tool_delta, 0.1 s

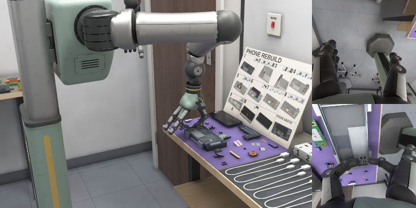R 109 596 1365, -7 100 -3, -92 -8 -39, 19, tips 0 -20 129, 23 96 135, 0 17 131, -23 96 134. L -112 377 1776, 0 100 0, 40 0 -92, 126, tips 0 76 145, 23 -74 147, 0 -74 147, -23 -74 147. Base. Camera 632, -2 34 94, 100 4 0

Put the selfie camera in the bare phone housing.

R500500494500500500501t500500500i500505496m500502500r500506495 L500500500500500500500 B500500500
